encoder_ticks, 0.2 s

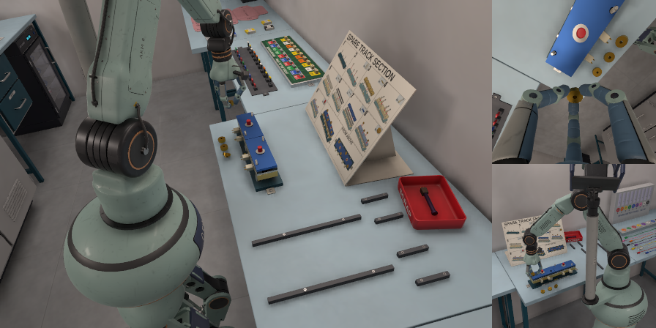R joints -56 26 109 -6 42 -124, 258 387 124, 0 0 -100, -100 -7 0, 19, tips 0 -16 146, 15 9 146, -16 9 146. Torso joints 308. Base. Camera 179 -620 677, 7 77 -63, 97 -20 -13
1414,2341,3289,1976,2531,638,19,0,-16,146,15,9,146,-16,9,146,308,0,0,2048

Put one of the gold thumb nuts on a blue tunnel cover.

1464,2347,3268,1980,2542,340,4,0,-1,139,-4,-1,135,4,-4,133,308,0,0,2048
